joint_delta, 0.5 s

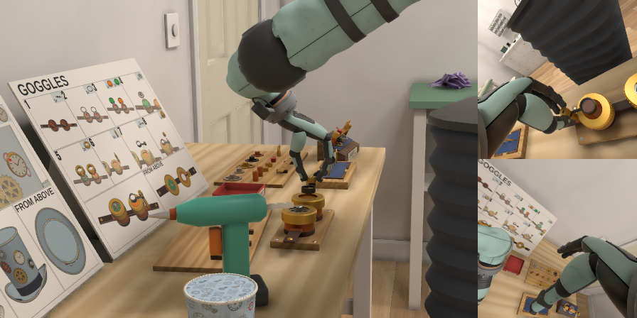R joints 123 43 -92 116 -124 89 -104, 405 1 406, 0 0 -100, 100 0 0, 81, tips 13 -10 103, 18 89 104, 3 90 105. L joints 50 31 -61 81 123 -96 -59, 375 63 77, 0 1 -100, 73 68 1, 11, tips 13 -27 104, 20 -52 105, 5 -50 104. Torso joints 363. Camera -214 1082 374, 57 -79 -22, -81 -58 -3

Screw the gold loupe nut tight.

R499500499498500499498500 L384588552684208782863498t500501500i500504500m500503501
